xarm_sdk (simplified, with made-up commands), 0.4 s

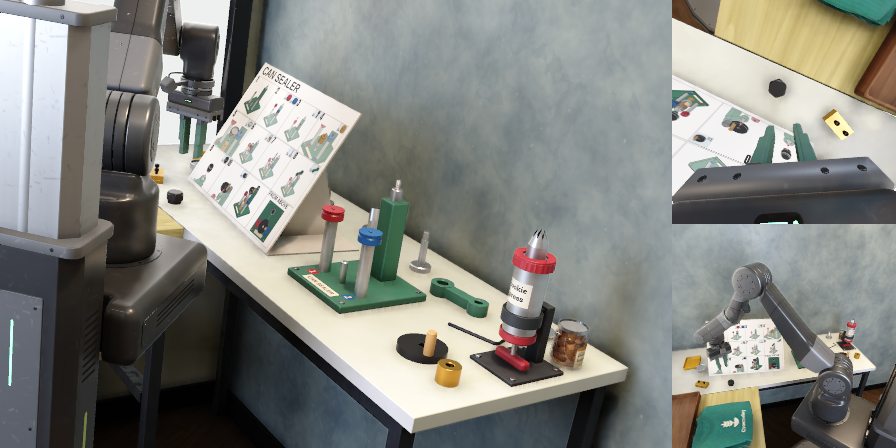R 622 74 103, -1 0 -100, 29 96 -1, 26. Base. Camera -1194 -546 642, 93 15 -33, 21 -97 14
arm.set_servo_cartesian([622.4, 73.7, 102.7, -179.7, -0.3, 162.9])
arm.set_gripper_position(197)
base.move(0.0, 0.0, 0.0)

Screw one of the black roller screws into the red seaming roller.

arm.set_servo_cartesian([687.7, 147.8, 86.0, -180.2, -0.3, 204.7])
base.move(-0.1, -0.1, 0.0)
